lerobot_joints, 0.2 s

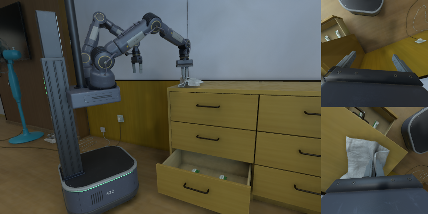R joints 5 54 11 59 -31 71 -52, 621 -232 805, 0 0 -100, -90 44 0, 9. L joints -17 28 -8 101 -19 56 21, 456 170 851, 0 0 -100, 0 100 0, 110. Torso joints 403. Camera -258 -1247 921, 53 81 -24, 83 -56 -5
{"right_j1.pos": 5.4, "right_j2.pos": 53.6, "right_j3.pos": 10.9, "right_j4.pos": 59.4, "right_j5.pos": -30.9, "right_j6.pos": 70.6, "right_j7.pos": -51.5, "right_grip.pos": 8, "left_j1.pos": -16.5, "left_j2.pos": 28.0, "left_j3.pos": -8.3, "left_j4.pos": 101.1, "left_j5.pos": -19.4, "left_j6.pos": 56.0, "left_j7.pos": 20.6, "left_grip.pos": 100, "t1.pos": 402.5}

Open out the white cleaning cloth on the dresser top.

{"right_j1.pos": 5.4, "right_j2.pos": 53.7, "right_j3.pos": 10.9, "right_j4.pos": 59.4, "right_j5.pos": -30.9, "right_j6.pos": 70.6, "right_j7.pos": -51.4, "right_grip.pos": 35, "left_j1.pos": -16.5, "left_j2.pos": 28.0, "left_j3.pos": -8.3, "left_j4.pos": 101.1, "left_j5.pos": -19.4, "left_j6.pos": 56.0, "left_j7.pos": 20.6, "left_grip.pos": 100, "t1.pos": 402.5}
